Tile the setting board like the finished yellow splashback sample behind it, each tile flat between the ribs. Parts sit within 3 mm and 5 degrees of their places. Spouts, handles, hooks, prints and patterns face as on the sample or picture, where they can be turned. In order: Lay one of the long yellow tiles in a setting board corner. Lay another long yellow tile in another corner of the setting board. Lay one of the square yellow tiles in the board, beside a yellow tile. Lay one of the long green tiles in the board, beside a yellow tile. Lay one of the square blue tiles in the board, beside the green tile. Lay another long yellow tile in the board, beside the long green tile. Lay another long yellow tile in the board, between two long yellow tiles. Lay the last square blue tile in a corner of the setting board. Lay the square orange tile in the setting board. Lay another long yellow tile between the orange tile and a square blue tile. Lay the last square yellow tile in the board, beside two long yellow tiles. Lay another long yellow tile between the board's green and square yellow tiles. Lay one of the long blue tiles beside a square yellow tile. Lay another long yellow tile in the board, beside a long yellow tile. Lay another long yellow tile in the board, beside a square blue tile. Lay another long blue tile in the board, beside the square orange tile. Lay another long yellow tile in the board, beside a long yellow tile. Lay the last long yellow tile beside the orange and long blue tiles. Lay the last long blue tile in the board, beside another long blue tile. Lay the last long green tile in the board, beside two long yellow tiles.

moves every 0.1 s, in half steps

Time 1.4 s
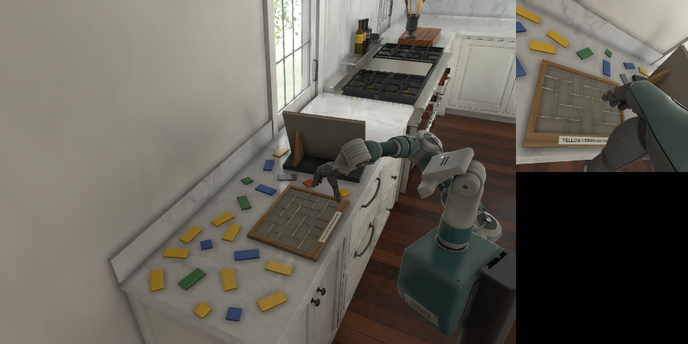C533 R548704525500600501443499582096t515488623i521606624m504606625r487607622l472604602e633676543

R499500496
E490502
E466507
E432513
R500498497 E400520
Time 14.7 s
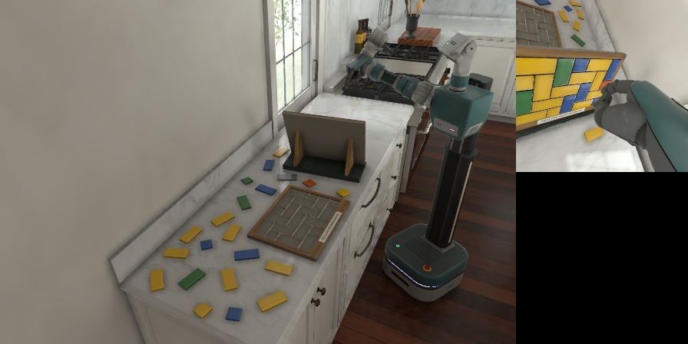C533 R608676695500600500405500469000t533581594i529612621m505539568r490537564l478536560e636679766

Rt500497500m500501495r500501494l501500494
R500504500t500497501i500499500l500501496
R490514504t500498500r500500498l500500498
R476526509498502500500r500500499l500501499
R459540517496502500500
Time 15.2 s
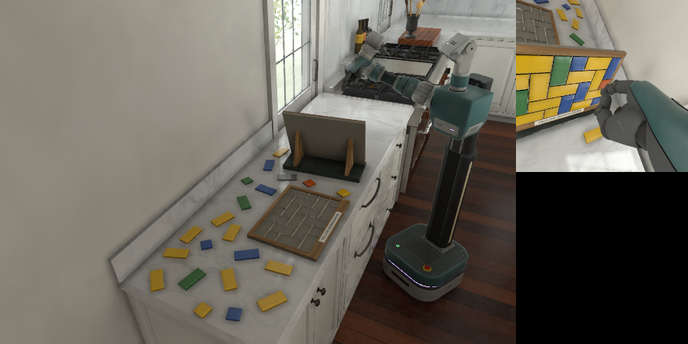C533 R604680696500600499405500470000t533578594i529610621m505541564r490537559l478537555e636682768

R449552520496504502500
R441560524494504502500
R437564524494504502500
R433566526494504502500
R433566526494504502500
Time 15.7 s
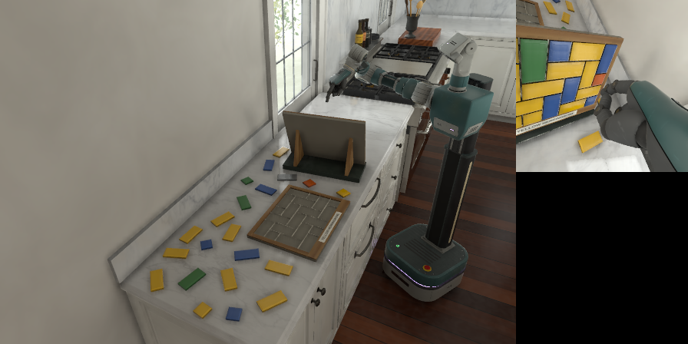C533 R586697703500600494404498473000t533578594i529610621m505541564r490537559l478537555e641691775

R435566526494504502500
R435566526494504502500
R435566526494504502500
R435566526496506502500
R435566526496506502500
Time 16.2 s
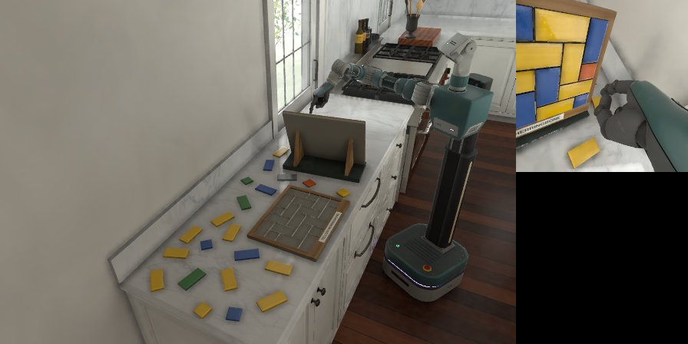C533 R568715710499599490403497477000t533578594i529610621m505541564r490537559l478538555e644697779

R433566526494504504500
R433564526494504504500
R435564526494504502500
R435566526494504502500
R435566526494504502500
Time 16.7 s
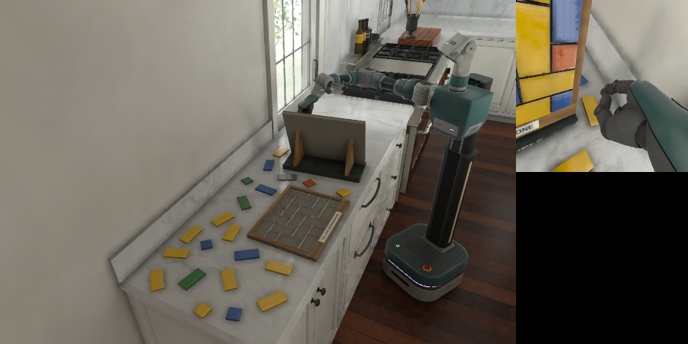C533 R550734717498599485402495480000t533578594i529610621m505541564r490537559l478538555e642700778

R435566526494506504500
R435564524494506504500
R435564524496504502500e469506469
R437564524496504502500e467506465
R441558522496504504500
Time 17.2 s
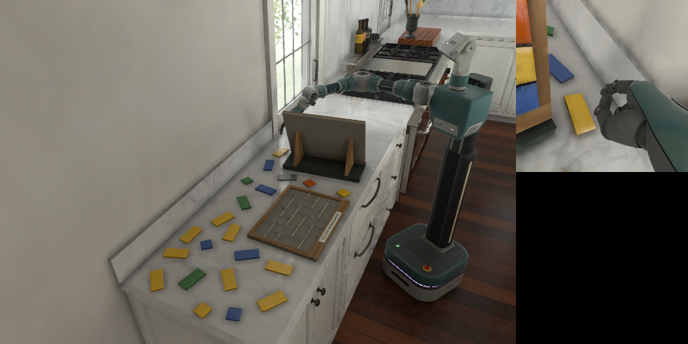C533 R532752724496598480402493484000t533578594i529610621m505541564r490537559l478538555e635702770

R451548518496504504500
R466536513496504502500
R480524507
R492510502
R500500500500500502500
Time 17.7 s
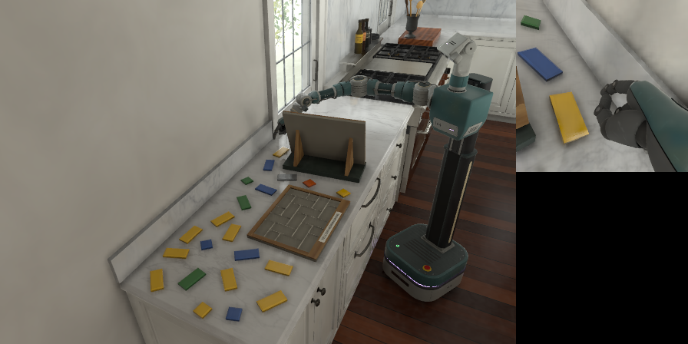C533 R524759727495597478401492486000t533578594i529610621m505541564r490537559l478538555e630706764

hold
hold
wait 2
R506496496
R508496496
hold
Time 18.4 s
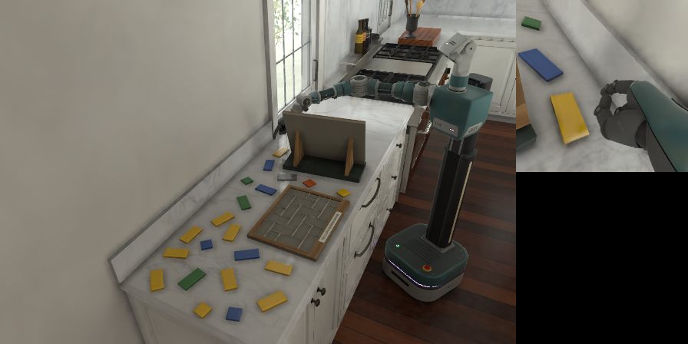C533 R524759727495597478401491486000t533578594i529610621m505541564r490537559l478538555e631706764

hold
R504496498
hold
R504500490500500498500
R503508476500500494500
R499518458498500490500
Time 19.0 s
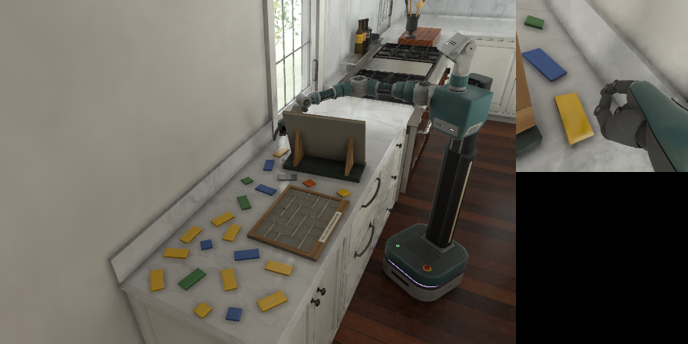C533 R524760724498598478401494486000t533578594i529610621m505541564r490537559l478538555e630706763

R498526442498500488500
R498532434498500486500
R500536434500500486500
R502538446500500488500
R501534466500500492500
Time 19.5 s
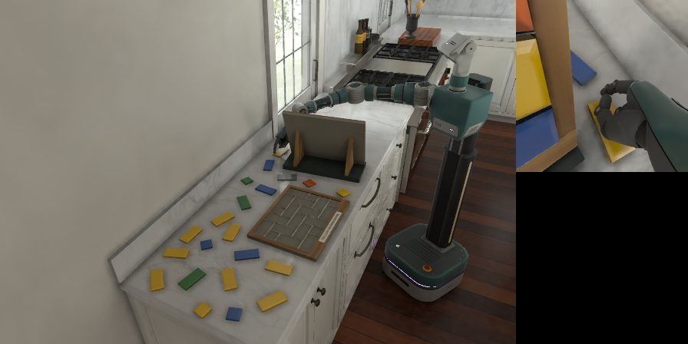C533 R523770708509597477401506486000t533578594i529610621m505541564r490537559l478538555e622709749

R502526486
R504516496
R508506502
R514500508
R519496521
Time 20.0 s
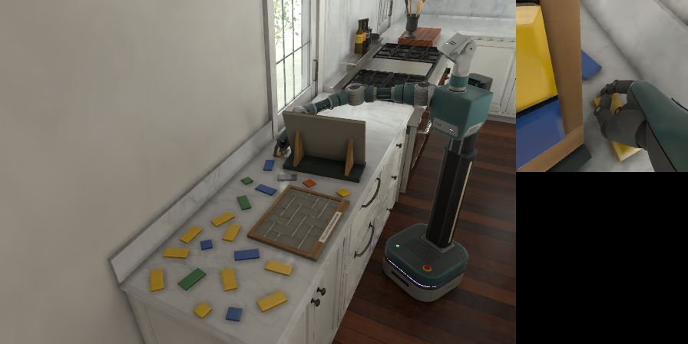C533 R525773709510597477401507486000t533578594i529610621m505541564r490537559l478538555e622711748

R525496529
R529498535
R531498535
R531498535
R531498533i499499501
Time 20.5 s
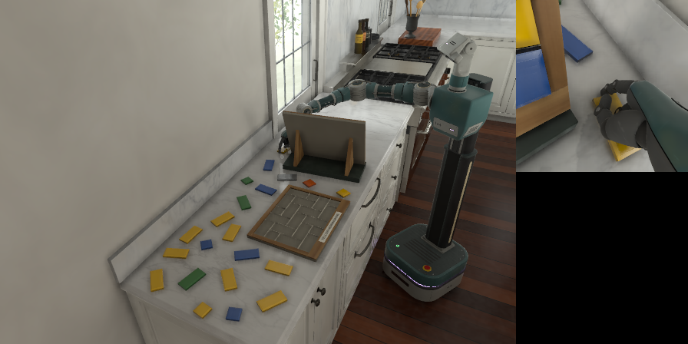C533 R531773718510597477401507486000t533578594i529611621m505541564r490537559l478538555e627710759

R529496533
R529496533i499498501
R529498535i499499500
R531498535
R531498533i499499500
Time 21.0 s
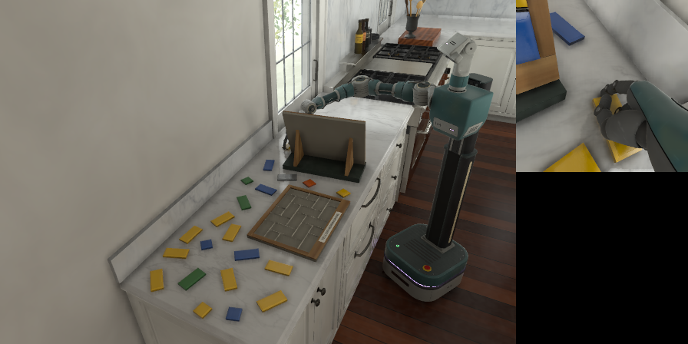C533 R538773727510597477401507486000t533578594i528610621m505541564r490537559l478538555e634708768

R529498533
R527498531
R523498525i500499500
R516492515
R506480502
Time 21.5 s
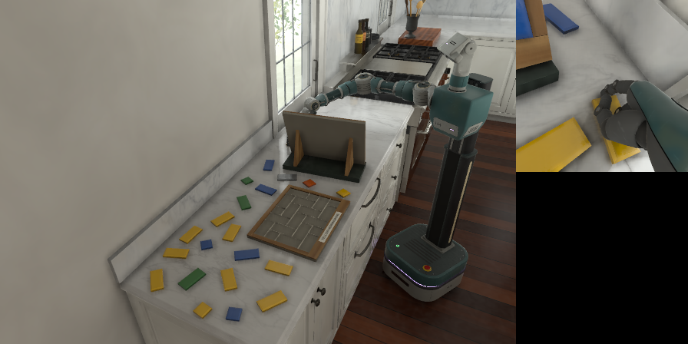C533 R543773734510597477401507486000t533578594i528609621m505541564r490537559l478538555e640707775

R508476490i500501500
R520482487
R537488483
R551490478
R559496474
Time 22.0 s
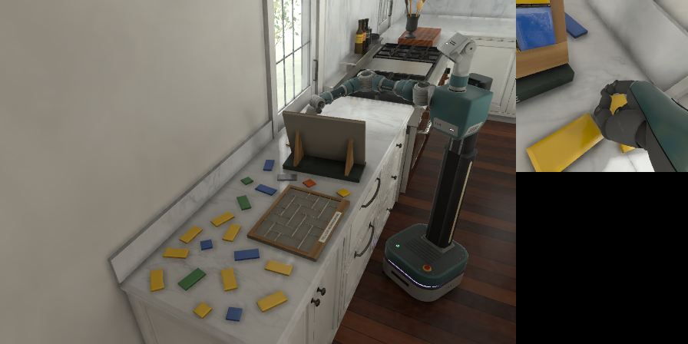C533 R551769730510597477401507486000t533578594i528610621m505541564r490537559l478538555e644705779

R561504472
R555512474
R541516481
R524516489
R512512494
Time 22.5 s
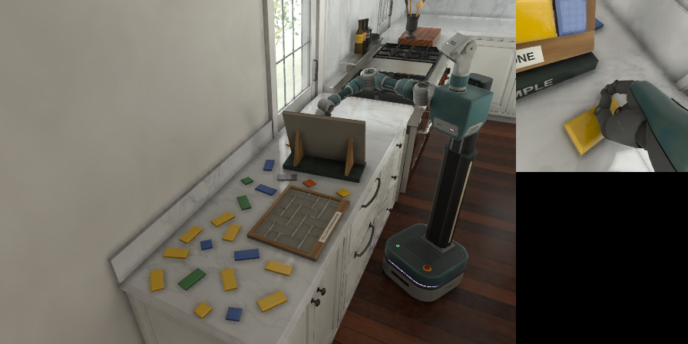C533 R561772725510597477401507486000t533578594i528610621m505541564r490537559l478538555e649704783

R508508504
R509502516
R513500526
R513498534
R515498536
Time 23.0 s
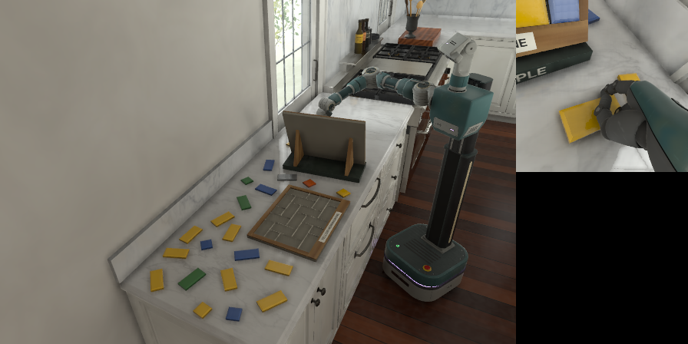C533 R564773731510597477401507486000t533578594i529610621m505541564r490537559l478538555e652703785

R519498539i500499500
R523498537
R527498535
R529498531
R533500529
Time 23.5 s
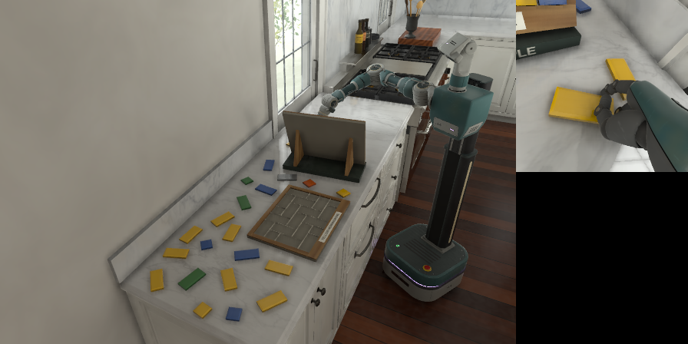C533 R569773741510597477401507486000t533578594i529610621m505541564r490537559l478538555e659701790

R533500527e531496517
R535498523e531498517
R531496517e528498513
R528498511
R520494507
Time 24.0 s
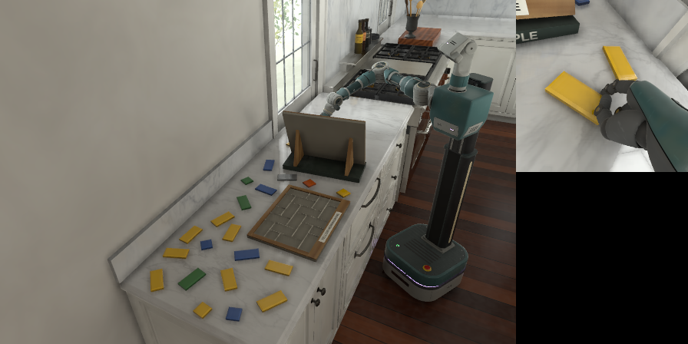C533 R577773746510597477401507486000t533578594i529610621m505541564r490537559l478538555e668699793

R506480502
R498472498504500502500
R496474492508502502500
R498476486512504504500
R499472482516504507500
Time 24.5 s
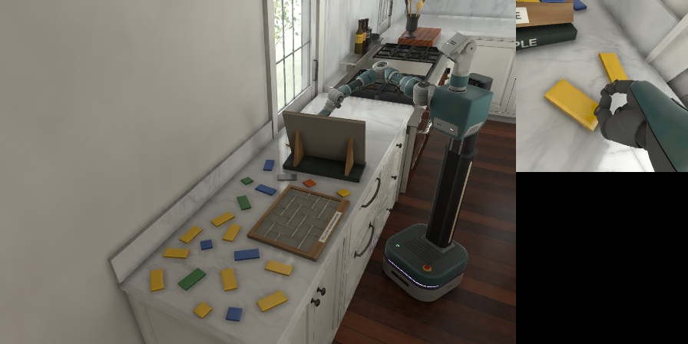C533 R576767745507598483401505488000t533578594i529609621m505541564r490537559l478538555e668699794

R499466480520506509500
R497464478522506509500
R497472484518506507500
hold
R502496498
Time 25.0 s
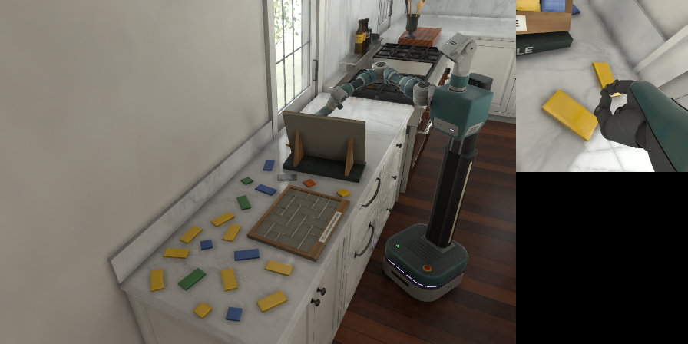C533 R575761742501600496400501493000t533578594i529609621m505541564r490537559l478538555e666699793

hold
hold
hold
R502492494506500502500
R500486490508502502500
R500488492506502502500
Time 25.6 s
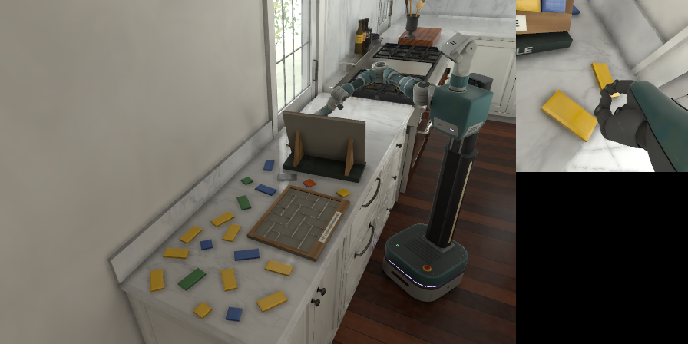C533 R574760741501600499400500493000t533578594i529609621m505541564r490537559l478538555e665699792

R502494496
hold
hold
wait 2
R502500500
hold
